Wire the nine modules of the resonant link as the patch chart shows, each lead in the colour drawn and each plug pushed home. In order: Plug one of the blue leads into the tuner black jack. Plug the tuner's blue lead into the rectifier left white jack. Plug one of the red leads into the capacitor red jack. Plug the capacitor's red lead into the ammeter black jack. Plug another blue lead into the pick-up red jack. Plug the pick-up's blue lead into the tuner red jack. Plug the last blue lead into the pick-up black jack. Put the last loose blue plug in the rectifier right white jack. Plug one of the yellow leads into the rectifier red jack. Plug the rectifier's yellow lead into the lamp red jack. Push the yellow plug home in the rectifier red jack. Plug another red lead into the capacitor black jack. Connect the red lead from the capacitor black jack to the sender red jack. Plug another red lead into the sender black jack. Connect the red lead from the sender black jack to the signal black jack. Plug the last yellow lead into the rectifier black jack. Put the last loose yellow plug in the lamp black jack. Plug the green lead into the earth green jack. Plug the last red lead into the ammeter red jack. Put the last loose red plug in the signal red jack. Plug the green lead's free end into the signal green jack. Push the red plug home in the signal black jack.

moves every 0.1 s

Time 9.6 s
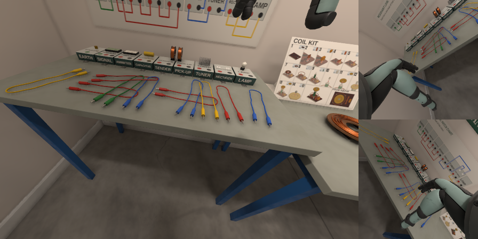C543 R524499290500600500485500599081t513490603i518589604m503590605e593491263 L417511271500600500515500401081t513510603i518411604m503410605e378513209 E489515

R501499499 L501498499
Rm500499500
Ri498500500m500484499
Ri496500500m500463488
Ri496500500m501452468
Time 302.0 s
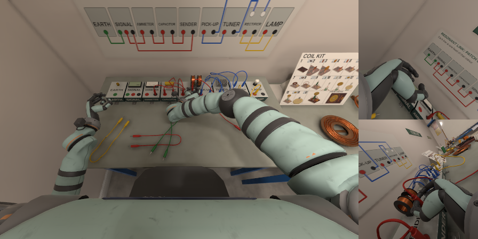C559 R522623374501510599600499499000t514530589i516547591m505538553e544574306 L430595334566500575575500434012t515477590i514443591m505463562e410616215 E500555

R498505499
R499506498
R500505499
R501504499
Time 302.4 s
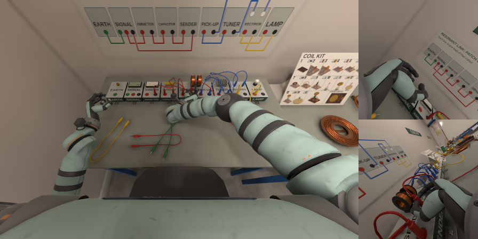C559 R521627374501510599600499499000t514530589i516547591m505538553e542576304 L430595334566500575575500434012t515477590i514443591m505463562e411616215 E500555

hold
hold
R501500499
hold
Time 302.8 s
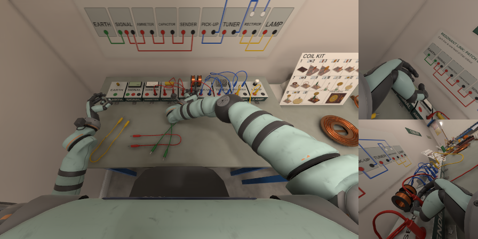C559 R521627374501510599600499499000t515530589i516547591m505538553e542577304 L430595334566500575575500434012t515477590i514443591m505463562e411616215 E500555

R501500499499500501500
R501501498496500501500
R502502497492500500500
R502504497489500500500
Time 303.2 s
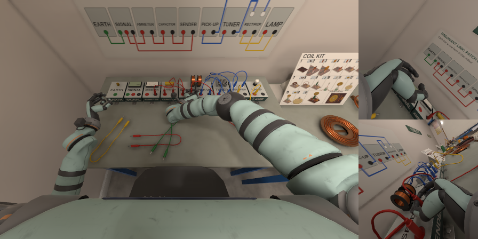C559 R521628374501516599600500499000t515530589i516547591m505538553e543575305 L430595334566500575575500434012t515477590i514443591m505463562e411616216 E500555

R502506497488500500500
R502506498491500500500
R502508498
R501510498
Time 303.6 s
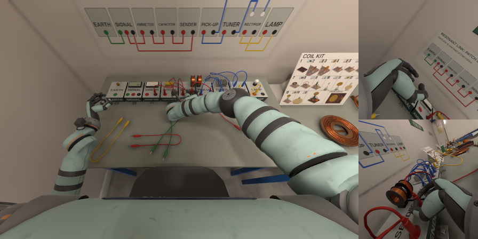C559 R521630374501528596600499499000t517530589i516547591m505538553e545573307 L430595334566500575575500434012t515477590i514443591m505463562e410616216 E500555

R500512498t501518491i504481484
R501509499
R501509499t501519489i504481486
hold
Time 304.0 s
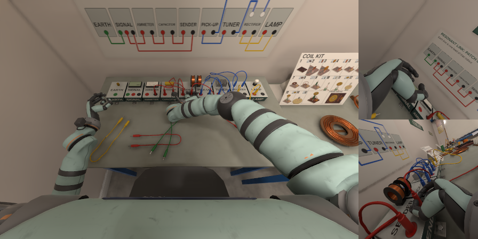C559 R521633374501528596600499499000t518530589i516547591m505538553e544576306 L430595334566500575575500434012t515477590i514443591m505463562e410616216 E500555

hold
R501502499
R502499499t499515492i503485490
R502499499t500505498i501494497
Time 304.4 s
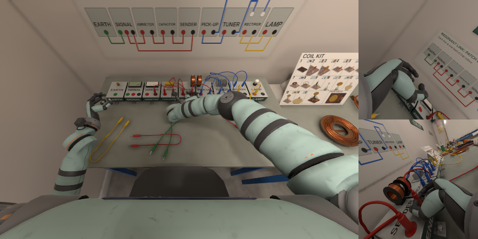C559 R521633374501529596600499499000t518530589i516547591m505538553e544575306 L430595334566500575575500434012t515477590i514443591m505463562e411616216 E500555

Rt500499500i501500500
Ri500501500
Rt500499500i500502500
Rt500498500i499502499
Rt500495501i499507499m500500502
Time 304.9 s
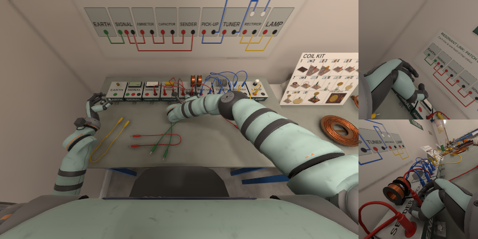C559 R521633373501528596600500499004t518527589i516549591m505538552e544575305 L430595334566500575575500434012t515477590i514443591m505463562e411616215 E500555

Rt498493502i499507500
Rt497495501m500499507
Rt497499500
Rm500500510
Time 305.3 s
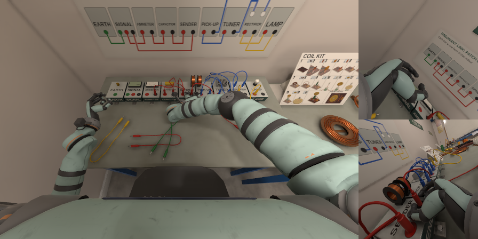C559 R522633373501528596600500499012t516521591i515556591m505536558e544575305 L430595334566500575575500434012t515477590i514443591m505463562e411616215 E500555

R501497496m500501509
R501496491
R502493485m500501505
R501489479m500500502
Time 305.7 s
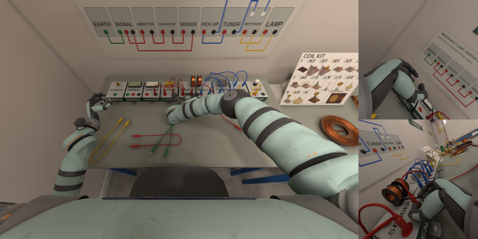C559 R522631370501529596600500499012t515522590i515556591m505537567e547574306 L430595334566500575575500434012t515477590i514443591m505463562e411616215 E500555

R501484475m500500497e511488506
R501480472m500499495e510486507
R500476471
R500473471500500500500e502476507
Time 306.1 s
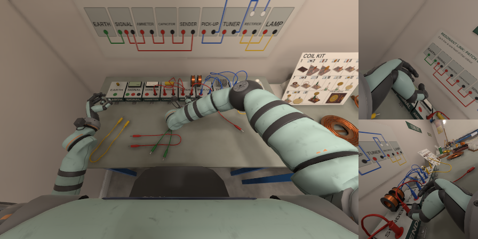C559 R521623358500529596600500500011t515522590i515556591m505536563e552568309 L430595333566500575575500434012t515477590i514443591m505463562e410616215 E500555

R500470472m500500499e487459507
R501467472e475448505
R501463475e476447501
R501459479e481450497
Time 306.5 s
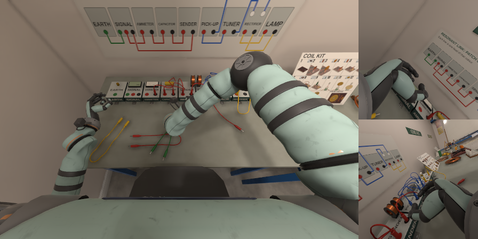C559 R521610346499529596600500501011t515522590i515556591m505536562e545547312 L430595334566500575575500434012t515477590i514443591m505463562e410616215 E500555

R501458483e488453495
R502461485e490459493
R502470489e494471494
R501480493
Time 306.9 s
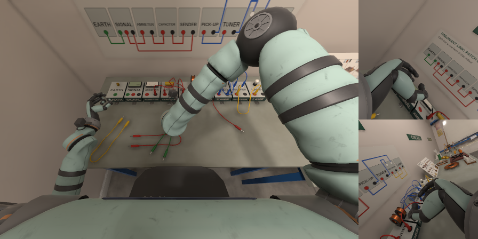C559 R521594340500529596600500500011t515522590i515556591m505536562e542529310 L430595334566500575575500434012t515477590i514443591m505463562e411616215 E500555

R501489497
hold
hold
hold
hold
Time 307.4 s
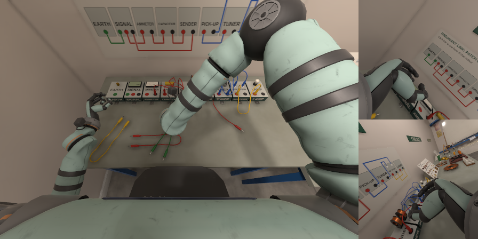C559 R521591339500529596600500500011t515522590i515556591m505536562e541526309 L430595334566500575575500434012t515477590i514443591m505463562e410616215 E500555

R501501498501501504500
R501504496502503510500e506507503
R502508494504505517500e513512506
R503510492505507524500e518516507
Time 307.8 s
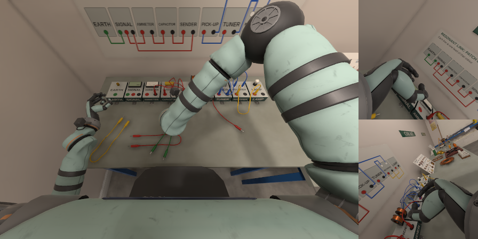C559 R521593338501526596599510497011t515522590i515556591m505536562e544529310 L430595334566500575575500434012t515477590i514443591m505463562e411616215 E500555

R504513491506510530500e520520507
R505515490508515535500e524524507
R507516488510519540500e529530506
R510516487512525544500e534533504
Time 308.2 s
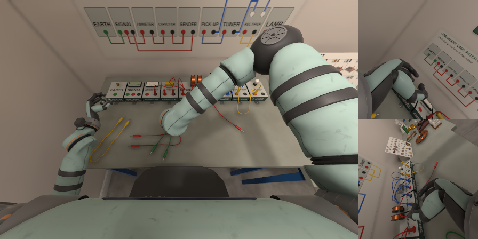C559 R523599335509517598581557483011t515522590i515556591m505536562e554539313 L430595334566500575575500434012t515477590i514443591m505463562e410616215 E500555

R514518487513532547500e538537501
R517519487514538549500e542538497
R519519487516544549500e545538493
R522519487517550548500e546539487
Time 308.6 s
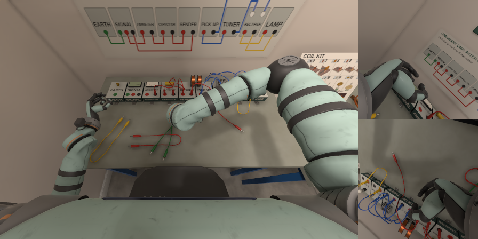C559 R531609328554518582498598479011t515522590i515556591m505536562e572555311 L430595334566500575575500434012t515477590i514443591m505463562e410616215 E500555

R524519488517555546500e547539481
R526518489518559543500e547537476
R528517491518562540500e546534471
R529515493519562537500e544530467
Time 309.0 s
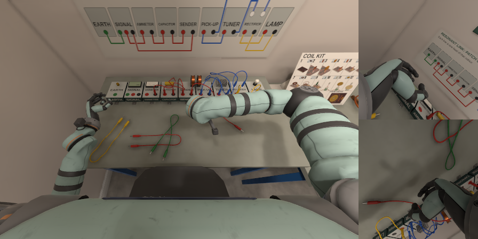C559 R541618322582547533444578528011t515522590i515556591m505536562e593571301 L430595334566500575575500434012t515477590i514443591m505463562e410616215 E500555

R531513496519563533500e542525463
R533511498519561529500e538520462
R535508499520558525500e535515461
R536505501520555521500e531511462
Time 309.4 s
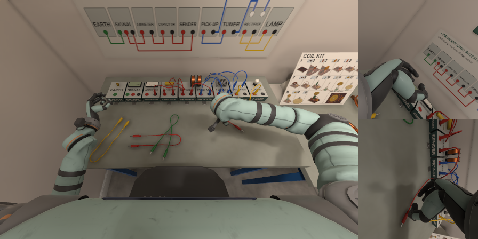C559 R556625319549584479484532593011t515522590i515556591m505536562e610580284 L430595334566500575575500434012t515477590i514443591m505463562e410616215 E500555

R536501502519550518500e526506465
R535499502519544515500e523503467
R533497501518538512500e519501471
R529496500516533510500e515499476
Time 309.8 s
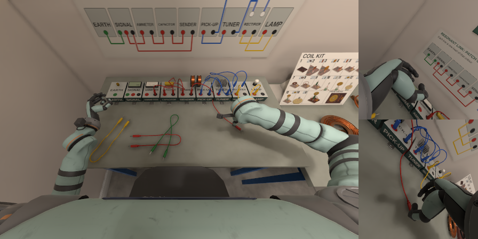C559 R571626320512598484545509589011t515522590i515556591m505536562e620581269 L430595334566500575575500434012t515477590i514443591m505463562e410616216 E500555

R524495500513526507500e512498481
R519495500510519505500
R514496499507513503500
R507497499504507501500
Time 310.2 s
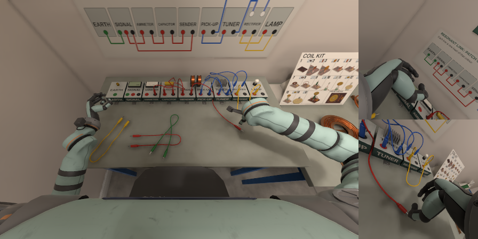C559 R579624321500600498570501571011t515522590i515556591m505536562e624580262 L430595334566500575575500434012t515477590i514443591m505463562e410616216 E500555

R502498499502503500500
hold
hold
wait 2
R499498499
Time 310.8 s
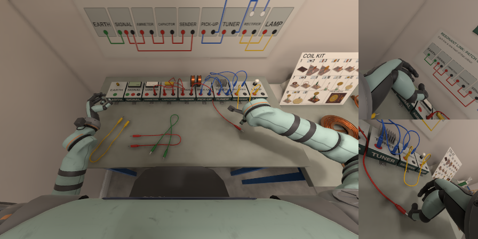C559 R580624321500600500572500569011t515522590i515556591m505536562e624580262 L430595334566500575575500434012t515477590i514443591m505463562e410616216 E500555

R498498499
hold
hold
R500500499
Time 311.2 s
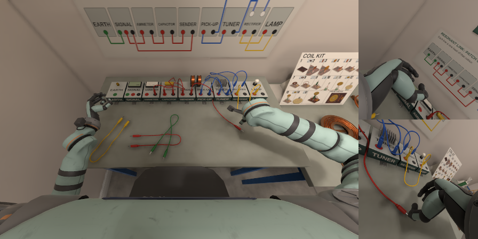C559 R579624321500600500572500569011t515522590i515556591m505536562e624580262 L430595334566500575575500434012t515477590i514443591m505463562e410616216 E500555

R500505499
R500512499
R500521499500499500500
R500527498
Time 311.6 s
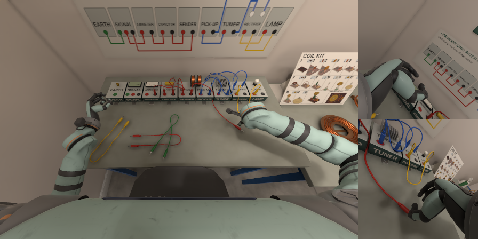C559 R579630321500600500572500570011t515522590i515556591m505536562e623583261 L430595334566500575575500434012t515477590i514443591m505463562e410616216 E500555

R501528498
R501527498
R500521498
R500515499501499500500
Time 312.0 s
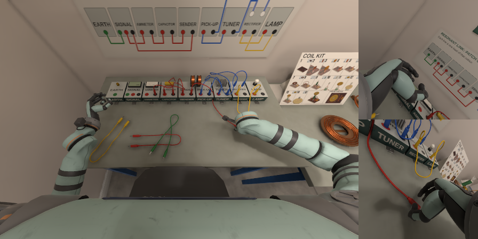C559 R580642321500600499571500570011t515522590i515556591m505536562e621588259 L430595334566500575575500434012t515477590i514443591m505463562e410616216 E500555

R500510499
R500506499
hold
hold
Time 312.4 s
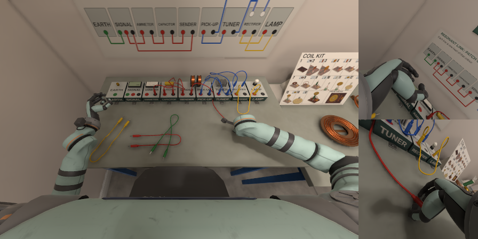C559 R580646321500600500571500571011t515522590i515556591m505536562e621589258 L430595334566500575575500434012t515477590i514443591m505463562e410616216 E500555

R500500499t500502501i500498501
Rt500505501i500496501
hold
Ri500496501
Rt500502500i500496501
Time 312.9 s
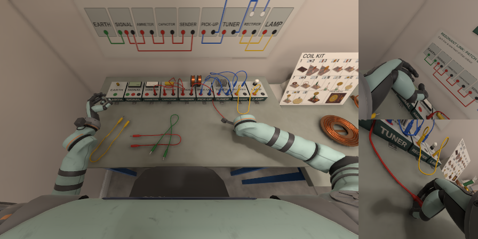C559 R580646321500600500571500571005t515527590i515552591m505536562e621589258 L430595334566500575575500434012t515477590i514443591m505463562e410616216 E500555

Ri500496501
Rt500502500i501496501
Rt500501499i500497499
Rt501510494i502490494m500500498
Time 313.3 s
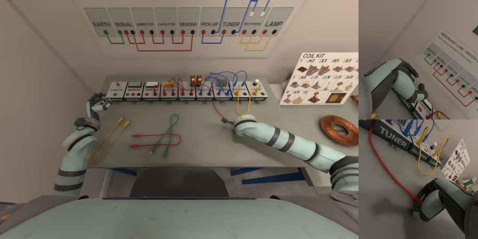C559 R580646321500600500571500571002t515527590i515549591m505536562e621589258 L430595334566500575575500434012t515477590i514443591m505463562e410616216 E500555

Rt502518489i503484488m500500497
Rt503519488i504483488
Rt503519490i504482489m500500497
hold
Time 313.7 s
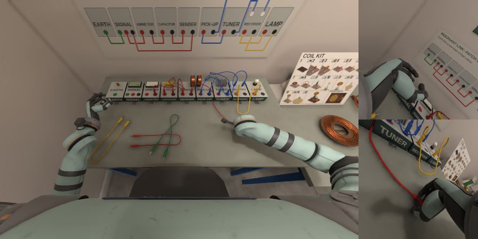C559 R580646321500600500571500571000t515530588i516547590m505536559e621589258 L430595334566500575575500434012t515477590i514443591m505463562e410616216 E500555

Rm500500497
Ri504482488
R500499498
R500495498t503518489m500500497
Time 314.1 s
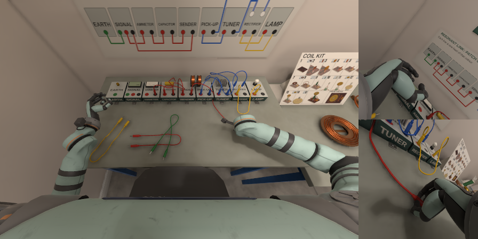C559 R580646321500600500571500571000t514530589i516547591m505536556e621589258 L430595334566500575575500434012t515477590i514443591m505463562e410616216 E500555

R499489499
R495478501500498500500
R490467502500495500500e503488510
R484459504500491500500i504482486m500501499
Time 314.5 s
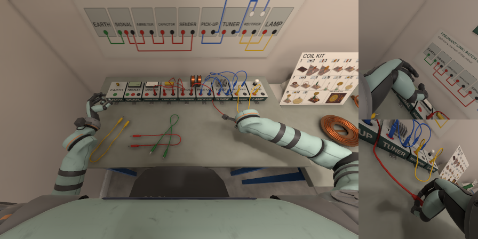C559 R577635322500600500567500574000t514531588i516547591m505537554e622586260 L430595334566500575575501434012t515477590i514443591m505463562e410616216 E500555

R479455506500487500500
R476453506500486500500
R475452507500485500500t503517491i504481485
R475452507499485500500
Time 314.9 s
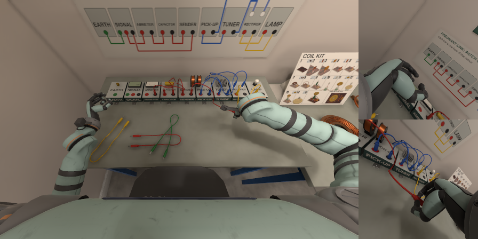C559 R568617325500600501551499586000t514531588i516547591m505537553e621580269 L430595334566500575575500434012t515477590i514443591m505463562e410616216 E500555

R475452506499485500500
R475454506500486500500
R478458506500487501500
R484468504500490501500
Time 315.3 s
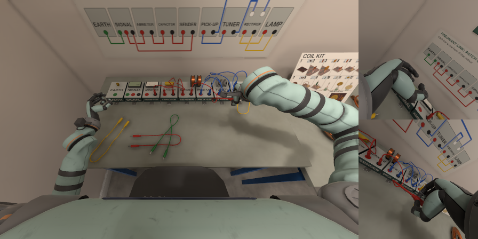C559 R556596328500600500530500595000t514531588i516547591m505538553e618571280 L430595334566500575575500434012t515477590i514443591m505463562e410616215 E500555

R490479502500494500500
R495489500
hold
R500498499
hold
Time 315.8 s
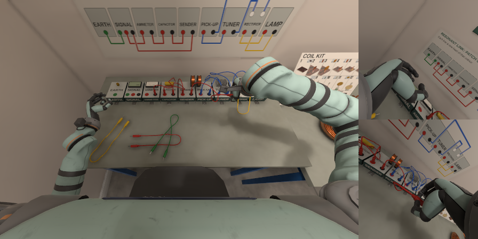C559 R554592328500600500527500596000t514531588i516547591m505538553e617567283 L430595334566500575575500434012t515477590i514443591m505463562e410616215 E500555

B500501500
Rt504516492i504481484 B500509500
B500522500
B500536500
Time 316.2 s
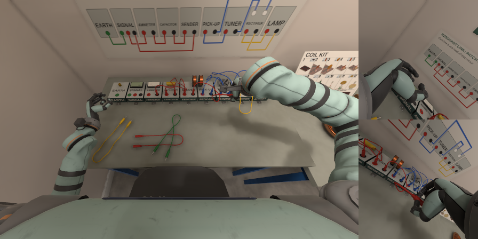C559 R553593329499600500527500596000t515531588i516547591m505538553e616567283 L429594334566500575575501434012t515477590i514443591m505463562e409616215 E500555

B499547501
B499554501
B500555500
B500550500
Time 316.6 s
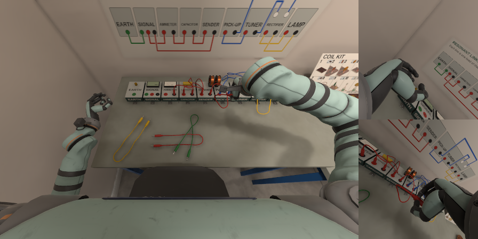C559 R555592328501600500527500596000t515530588i516547591m505538553e621567284 L430595334566500575575500434012t515477590i514443591m505463562e414616215 E500555

B499542500
B499529500
B500514500
R506500499500499501500
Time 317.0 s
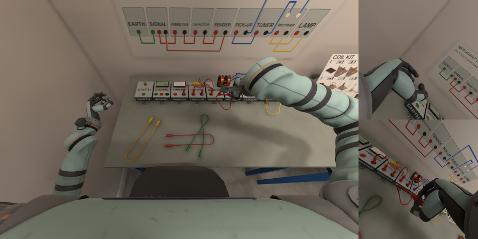C559 R556592328500600500527500596000t515530588i516547591m505538553e620567283 L431595334566500575575500434012t515477590i514443591m505463562e413616216 E500555

R506500500
hold
R497498499
hold
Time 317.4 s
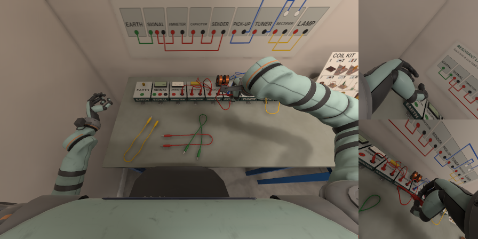C559 R554592329500600500526500597000t515530588i516547591m505538553e617567283 L430595334566500575575500434012t515477590i514443591m505463562e410616215 E500555

hold
hold
hold
hold
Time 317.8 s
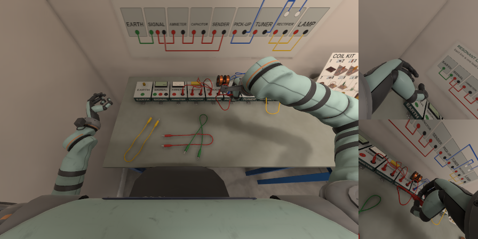C559 R554592329500600500526500597000t515530588i516547591m505538553e617567283 L430595334566500575575500434012t515477590i514443591m505463562e410616215 E500555

Rt504516493i505481483
hold
hold
hold
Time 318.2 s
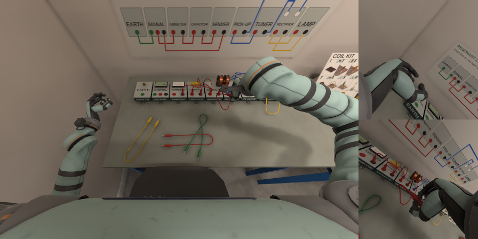C559 R554592329500600500526500597000t517529590i516546590m505537553e617567283 L430595334566500575575500434012t515477590i514443591m505463562e410616215 E500555

Rt502519490i504483485
hold
R499499499
R497503499501500503500
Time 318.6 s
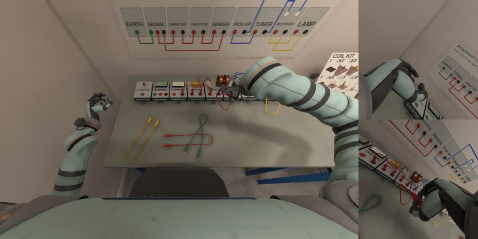C559 R554593329499600500526500597000t517529590i516546590m505537553e617567283 L430595334566500575575500434012t515477590i514443591m505463562e410616215 E500555

R495507499502500507500
R492514498503500511500
R489519498504500515500
R487522499505500518500
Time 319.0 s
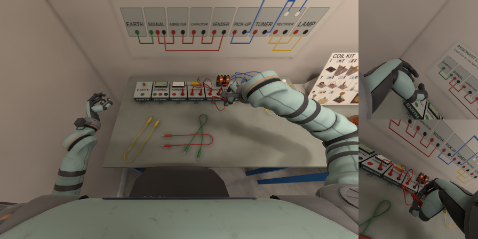C559 R549600329480598505526501597000t517529590i516546590m505537553e617578277 L430595334566500575575500434012t515477590i514443591m505463562e410616215 E500555

R485520500505500518500
R479512501505500518500
R472503502506500519500
R466493504506500519500
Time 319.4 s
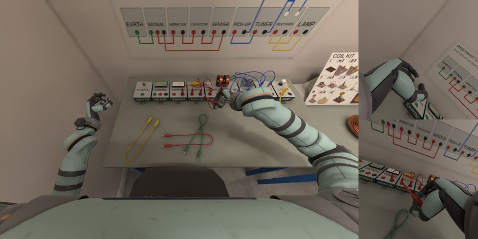C559 R538604330454588512526500597000t517529590i516546590m505537553e614592268 L430595334566500575575500434012t515477590i514443591m505463562e410616216 E500555

R461486506505500519500
R458485509505500518500
R458487513505500518500
R460493520505500517500
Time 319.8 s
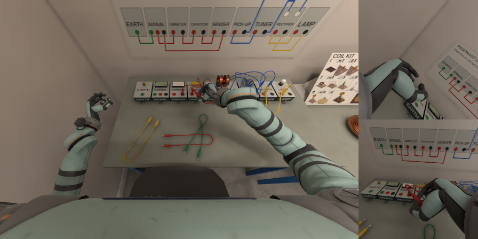C559 R522599335435574517526500597000t517529590i516546590m505537553e602601272 L430595334566500575575500434012t515477590i514443591m505463562e410616216 E500555

R461500527505500516500
R462505532505501515500
R463507534504501515500
R463509531504500515500
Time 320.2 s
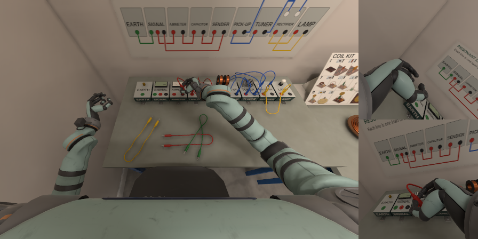C559 R502601351418554522526501596000t517529590i516546590m505537553e587607276 L430595334566500575575500434012t515477590i514443591m505463562e410616215 E500555

R464511526505500515500
R467514516505501516500
R470518505505501517500i504483487
R473522497505501517500
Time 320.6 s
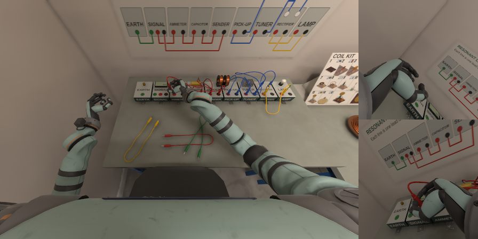C559 R488607357408531525527500596000t517529590i516546590m505537553e573612274 L430595334566500575575500434012t515477590i514443591m505463562e410616215 E500555

R477525494505500516500
R484528498504500513500
R491529505503501510500
R497526511502501507500
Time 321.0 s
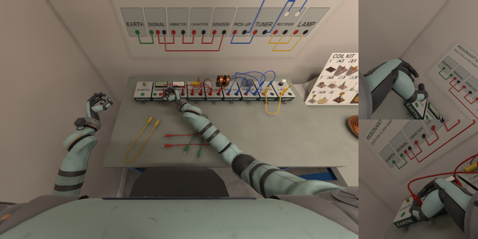C559 R481620359404513527527500596000t517529590i516546590m505537553e563617267 L430595334566500575575500434012t515477590i514443591m505463562e410616216 E500555

R500520515501500504500
R501511518
R501504520
R501500520
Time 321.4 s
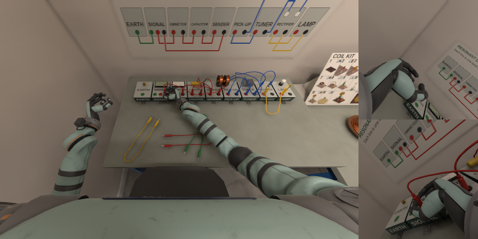C559 R481624367404510526526500596000t517529590i516546590m505537553e559614273 L430595334566500575575500434012t515477590i514443591m505463562e410616215 E500555

R501498518t501520488
R501498513
R501498508
R501498503
